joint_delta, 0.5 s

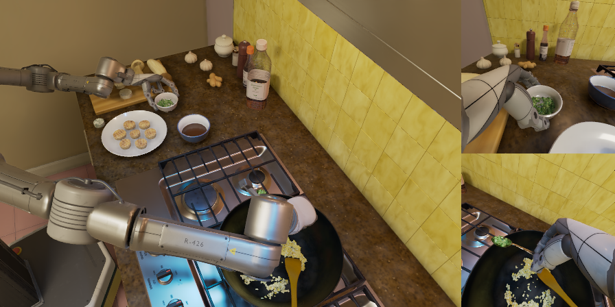R joints 82 83 -123 28 -8 62 138, 644 -743 1087, 2 25 -97, 98 -18 -3, 0, tips 18 40 122, 20 56 124, 7 49 68, -11 47 61. L joints 44 27 -48 102 19 -57 88, 714 -31 941, 16 -63 -76, -99 -10 -12, 76, tips 11 -5 134, 26 -100 136, 7 -94 135, -11 -47 60. Torso joints 710. Camera 285 -993 1814, 40 52 -76, 79 -61 1

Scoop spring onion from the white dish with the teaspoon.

R559472435448334465518501t501510496i502489494m500500501r500500500 L500500500500500500500485t501485500i500506500m500507499r500501500
